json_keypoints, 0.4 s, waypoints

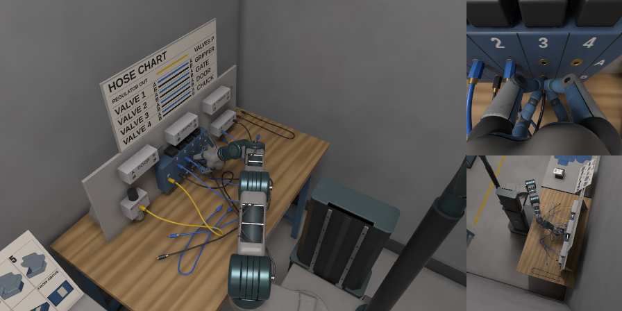R -322 -651 98, 1 -76 -65, -70 46 -54, 6, tips 0 -9 155, 9 0 154, 0 16 158, -16 0 158. Base. Camera 506 41 1146, -61 -39 -69, -54 84 1
{"arm": {"points": [-322.7, -559.9, 175.6, -312.8, -657.1, 104.7, -331.3, -645.1, 90.4], "thumb": [0.0, -9.5, 154.7], "index": [9.0, 0.0, 154.3], "middle": [0.0, 15.8, 157.6], "ring": [-15.7, 0.0, 157.8]}, "base": [0.0, 0.0, 0.000]}

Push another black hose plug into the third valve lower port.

{"arm": {"points": [-323.6, -572.5, 175.3, -316.3, -668.4, 103.0, -330.4, -659.3, 92.2], "thumb": [0.0, 1.5, 147.7], "index": [-9.0, 0.0, 142.4], "middle": [0.0, -10.1, 141.6], "ring": [11.3, 0.0, 140.9]}, "base": [-0.1, 0.0, 0.000]}
